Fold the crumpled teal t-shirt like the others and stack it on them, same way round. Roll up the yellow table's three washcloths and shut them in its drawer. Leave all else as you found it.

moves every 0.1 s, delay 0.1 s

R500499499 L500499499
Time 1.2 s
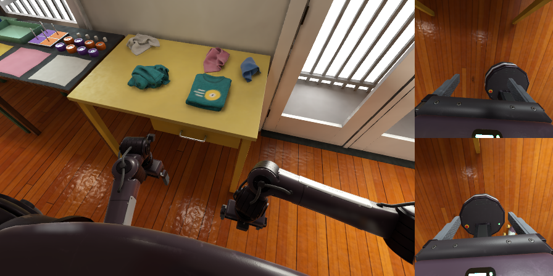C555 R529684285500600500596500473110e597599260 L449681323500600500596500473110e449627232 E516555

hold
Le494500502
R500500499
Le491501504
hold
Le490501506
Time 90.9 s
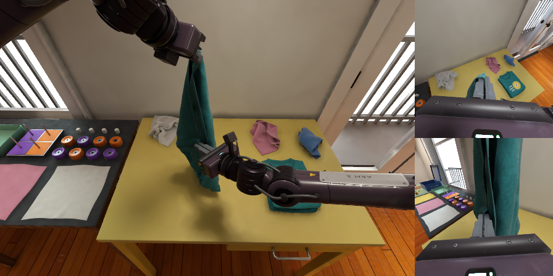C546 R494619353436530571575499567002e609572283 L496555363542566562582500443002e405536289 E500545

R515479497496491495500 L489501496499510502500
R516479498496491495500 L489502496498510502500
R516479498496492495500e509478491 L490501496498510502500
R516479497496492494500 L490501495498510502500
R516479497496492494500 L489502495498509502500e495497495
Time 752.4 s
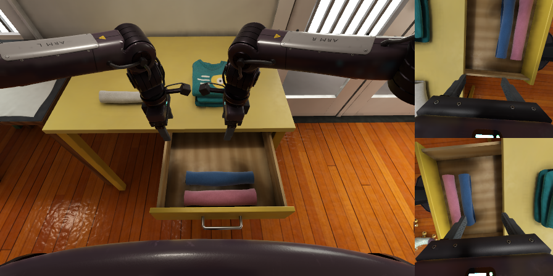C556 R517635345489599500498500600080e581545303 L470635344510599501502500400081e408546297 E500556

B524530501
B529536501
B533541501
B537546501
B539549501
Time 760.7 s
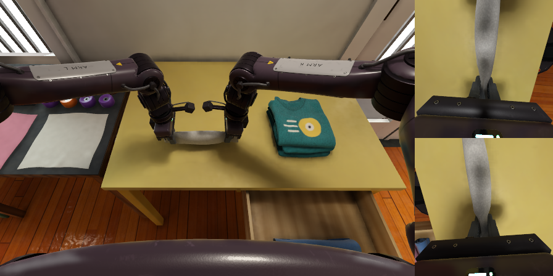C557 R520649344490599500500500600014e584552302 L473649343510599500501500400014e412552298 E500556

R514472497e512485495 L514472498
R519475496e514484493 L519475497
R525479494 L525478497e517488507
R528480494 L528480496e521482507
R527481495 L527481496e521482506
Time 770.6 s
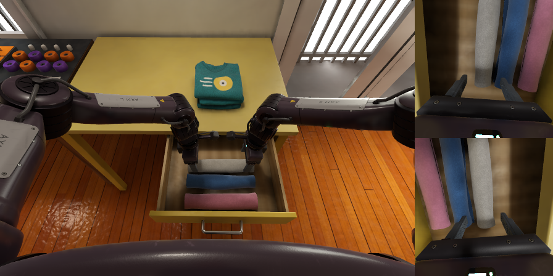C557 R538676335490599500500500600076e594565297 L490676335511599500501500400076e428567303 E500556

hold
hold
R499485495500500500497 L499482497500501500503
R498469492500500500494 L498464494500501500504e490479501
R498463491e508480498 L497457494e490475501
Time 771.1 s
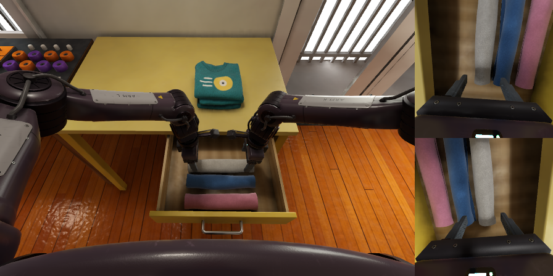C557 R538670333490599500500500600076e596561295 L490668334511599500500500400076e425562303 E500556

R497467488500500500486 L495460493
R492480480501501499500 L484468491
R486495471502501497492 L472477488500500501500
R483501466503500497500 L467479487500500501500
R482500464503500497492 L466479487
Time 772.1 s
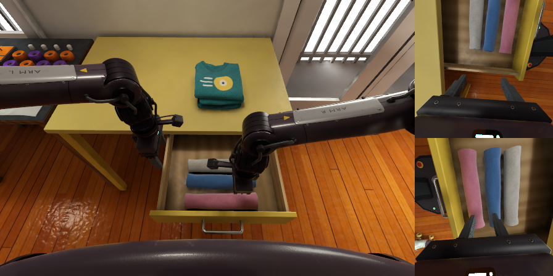C557 R524661304497599510501490600032e594559298 L463642323509600500500500400080e399546290 E500556

R485500468503500497500 L469481487500500502500
R490500480 L481488492
R497500493501500500500 L495496497
R502500499 L502500500499500500500
R503500499500500500500
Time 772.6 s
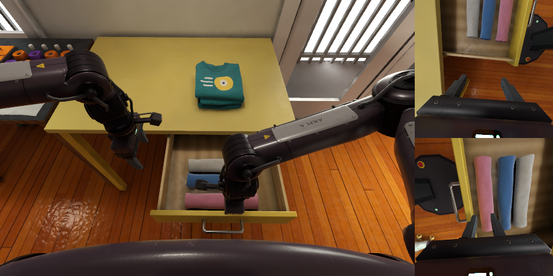C557 R519662294500599514500486599030e585563302 L453635319507600500500500400080e390543281 E500556

R501500499 L501499499
hold
hold
B496501500
B484503499
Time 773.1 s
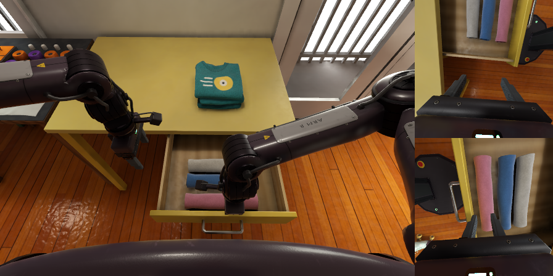C557 R519662293500599514500486599030e584563301 L453635319507600500500500400080e389543280 E500556

B469506499
B457509499
B453510499
B458509499
B471506499
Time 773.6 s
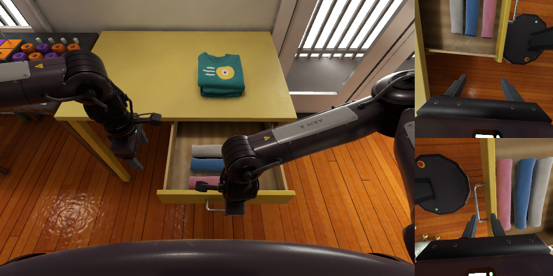C556 R519661293500599514500486599030e585563305 L453635319507600500500500400080e390543284 E500556

B487503499
hold
hold
hold
hold
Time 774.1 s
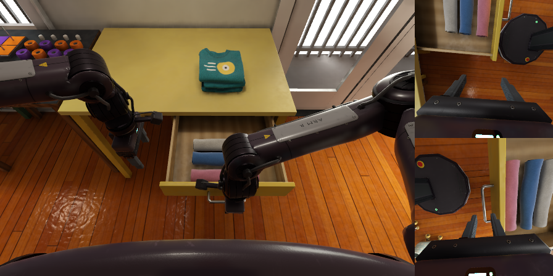C557 R519662293500599513501487599030e584563300 L453636319507600499500499400080e389543279 E500556

hold
hold
hold
R501500501
hold
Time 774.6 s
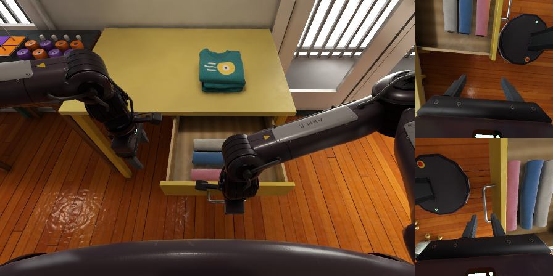C557 R519662294500599514500486599030e584563302 L453635319507600500500500400080e389543281 E500556

R501501499500500500497
R500513501501500500500
R500527504502500500494
R500534506503499500500
R501534506
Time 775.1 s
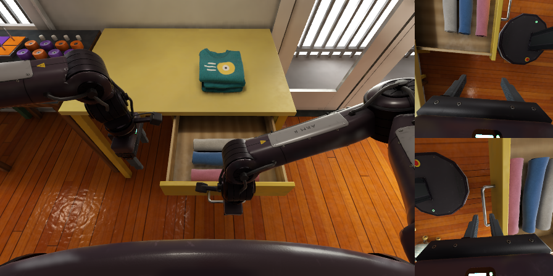C557 R519672296500599516500484599024e583569301 L453635319507600500500500400080e389543281 E500556

R501528505
R501521503501500501500e496509498
R500519502
R500518501
R501511500
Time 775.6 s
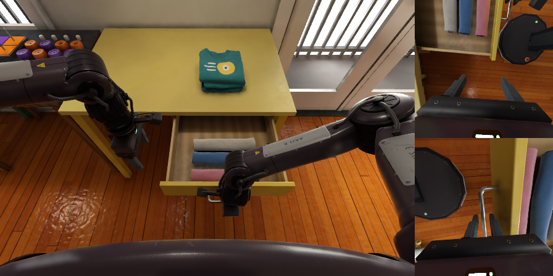C557 R519685298500599517500483599024e581575300 L453635319507600500500500400080e389543281 E500556

R501503500
hold
R500499499500500500494
R500499499
hold
hold
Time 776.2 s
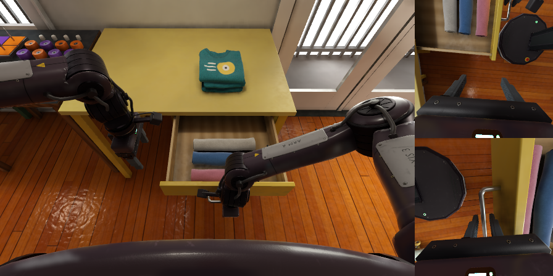C557 R519686298500599517499483599024e581576300 L453635319507600500500500400080e389543280 E500556

hold
hold
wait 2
R501500500501500500500
R501501501501500500497
R500502502501500500500
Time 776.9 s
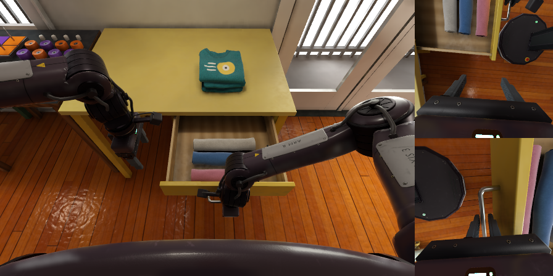C557 R519686298500598518499482598018e581576300 L453635319507600500500500400080e389543280 E500556

R500502504
R501501506501500500500
R501501510502500500500
R501501512503500500500
R500500514
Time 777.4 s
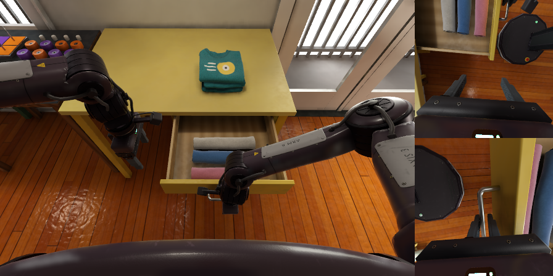C557 R519687302500598520499480598016e581576300 L453635319507600500500500400080e389543281 E500556

R500499515502500500500
R500499516503500500500e497496502
R500499517503500500500e497495503
R500499519503500500500e498496502
R500499520504500500500e499498501
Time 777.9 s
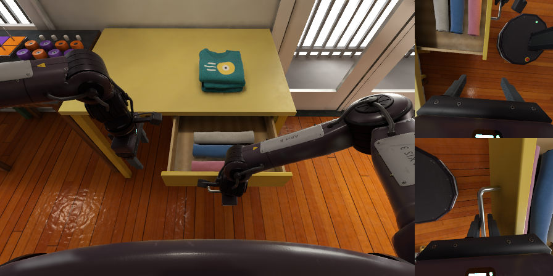C557 R519687311500597524499476597016e580574301 L453635319507600500500500400080e389543281 E500556

R500499521504500500500e497497502
R500499521504500500500
R500498523504500501500
R500498524504500501500
R500498525504500500500
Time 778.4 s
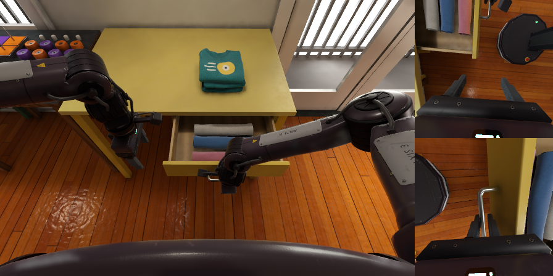C557 R519687321500596529499471596016e579573301 L453635319507600500500500400080e389543281 E500556

R500499524504500500500
R500499524504500500500
R500498525505500500500e493497503
R500498526505500500500
R500498526504500500500
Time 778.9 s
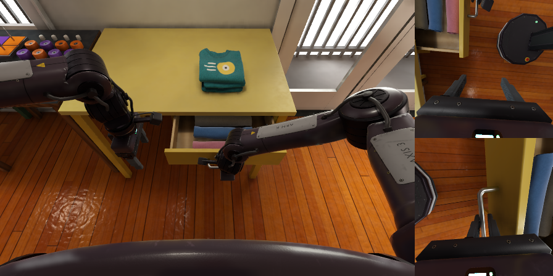C557 R519687336500593537499463593016e576572302 L453635319507600500500500400080e389543280 E500556

R501499525504500500500
R501499524504500501500
R501498524504500500500
R501498524504500500500e490500502
R500498524505500500500
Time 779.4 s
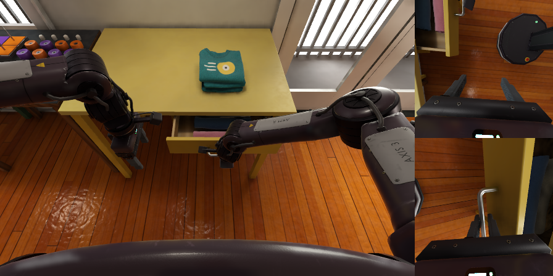C557 R519687350500590543499457590016e573573303 L453635319507600500500500400080e389543280 E500556

R500498523504500500500
R500499521504500500500
R500499520504500500500
R501498519503500500500
R501498519503500501500
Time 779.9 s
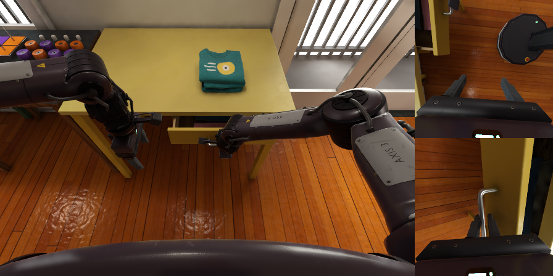C557 R519687362500587549499451587016e570574303 L453635319507600500500500400080e389543280 E500556

R500498518503500501500
R501498516503500500500e496508498
R501498515503500500500
R501498513503500500500
R501498512503500500500
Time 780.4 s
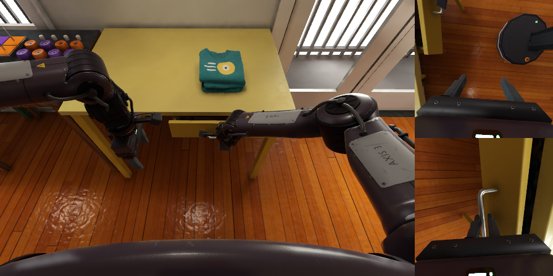C557 R519687371500584554499446584016e568577302 L453635319507600500500500400080e389543280 E500556

R500498510
R500498508502500500500
R500498506
R500499505
R500499503
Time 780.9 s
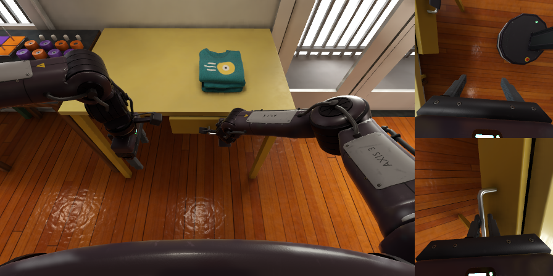C557 R519687375500583556499444583016e566578302 L453635319507600500500500400080e389543280 E500556

R501499501
hold
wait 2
R501499500
R501499502
R501499503
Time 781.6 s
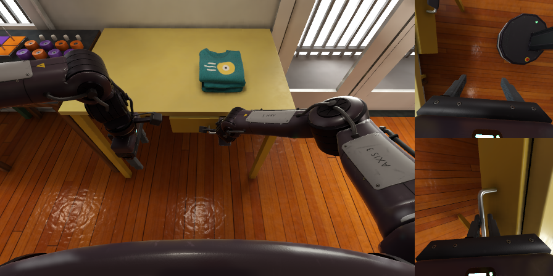C557 R519687376500583556499444583016e565579302 L453635319507600500500500400080e389543280 E500556

R501499502
R501498502
R501498503
R501499503501500500500
R501499503
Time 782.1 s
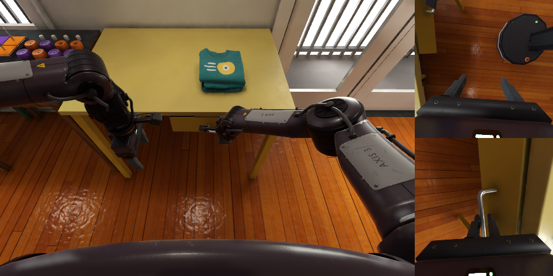C557 R519687378500583556499444583016e564579302 L453635319507600500500500400080e389543280 E500556

R501498502
R501498503
R501498503
R501498503
R501498503
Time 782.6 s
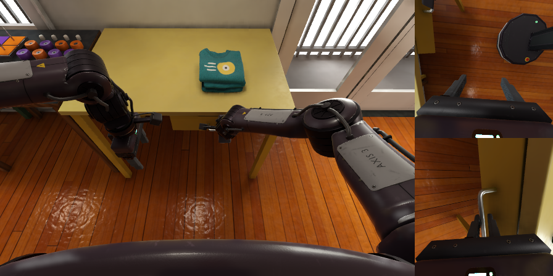C557 R519687380500583556499444583016e563579302 L453635319507600500500500400080e389543280 E500556

R501498503
R501498503
R501498503
R501498503
R501498503
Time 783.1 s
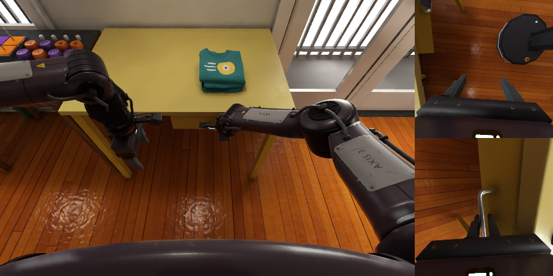C557 R519687382500583556499444583017e561580302 L453635319507600500500500400080e389543280 E500556

R501498504
R501498505
R501498507
R501498499
hold
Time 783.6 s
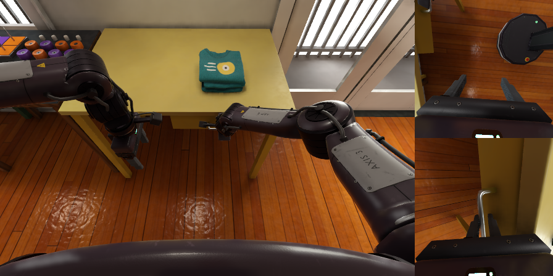C557 R519687383500583555499445583017e560581302 L453635319507600500500500400080e389543281 E500556

hold
R501498499500500500500
hold
hold
R501497499501500500503
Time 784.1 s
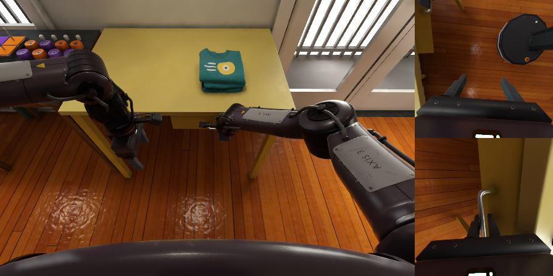C557 R519687382500583556499444583016e561580302 L453635319507600500500500400080e389543280 E500556

R501496497501500500506
R501496496
R500496495500500500508
R501490491
R501484487
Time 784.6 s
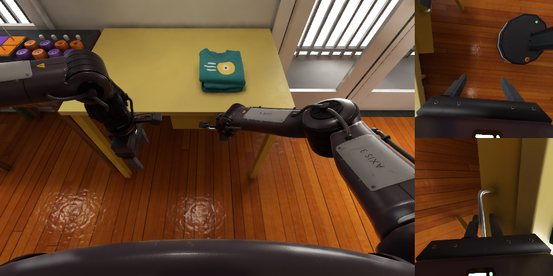C557 R519686380500583556499444583024e564578302 L453635319507600500500500400080e389543280 E500556

R501480486
R502481485500500500510
R508480482497500500500
R515479478494500500509e523481500
R519478476493500501500e524479499
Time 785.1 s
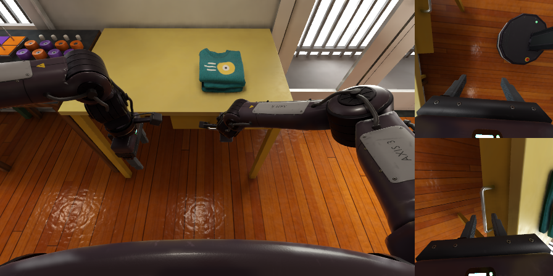C557 R521675372500584554499446584041e576569303 L453635319508600500500500400080e389543280 E500556

R520479475493500500508
R519480475493500500500
R519480476493500500509
R519479476493500500500
R519479475493500500504
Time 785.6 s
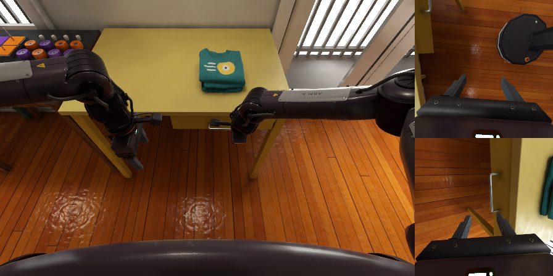C557 R531663359500590543499457590060e590559300 L453635319507600500500500400080e389543280 E500556

R521480474492500501500
R522480473491500501504
R523480472491500501500
R523480472491500502504e523486484
R523480473491500502500e522485482
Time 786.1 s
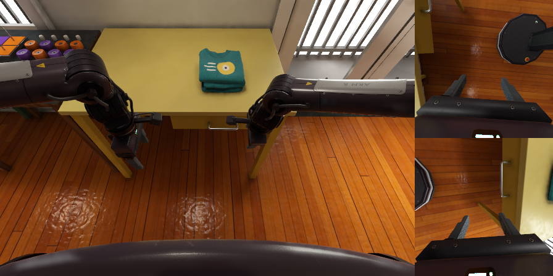C557 R541653346498595531500469595068e601553293 L453635319507600500500500400080e389543280 E500556

R522481472491500502504
R522481472491500502500
R523480472491499501504
R523480472491499501500
R521481474492500502500
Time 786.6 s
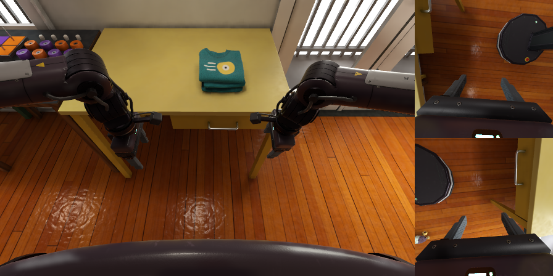C557 R555641330494599514500486599080e616546279 L453635319507600500500500400080e389543280 E500556

R513488484
R504496494498500500500
hold
hold
hold
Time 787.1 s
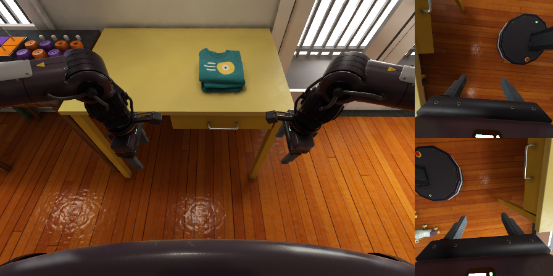C557 R559637325493599508500492600080e619545276 L453635319507600500500500400080e389543281 E500556

hold
hold
hold
hold
hold
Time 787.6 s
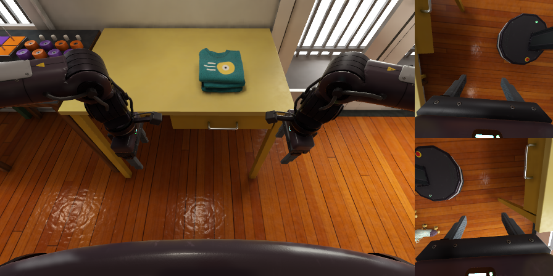C557 R559637325493599508500492600080e619545276 L453635319507600500500500400080e389543280 E500556

hold
hold
hold
hold
hold
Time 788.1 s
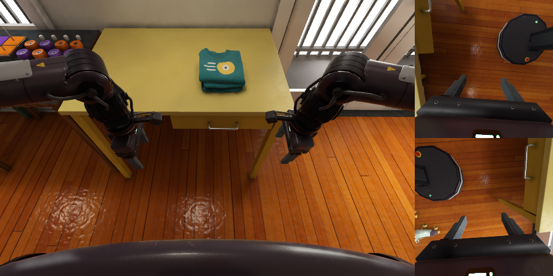C557 R559637325493599508500492600080e619545276 L453635319507600500500500400080e389543280 E500556

done
